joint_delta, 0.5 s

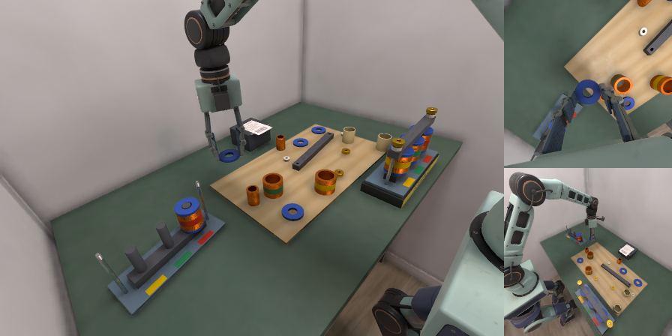R joints -9 38 -2 82 1 59 35, 594 78 958, 1 0 -100, -46 -89 0, 53. Torso joints 349. Base. Camera 130 384 1276, 64 -52 -57, -68 -73 -9

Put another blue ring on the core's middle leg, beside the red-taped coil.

R388496513467495540693497 T499 B500500500
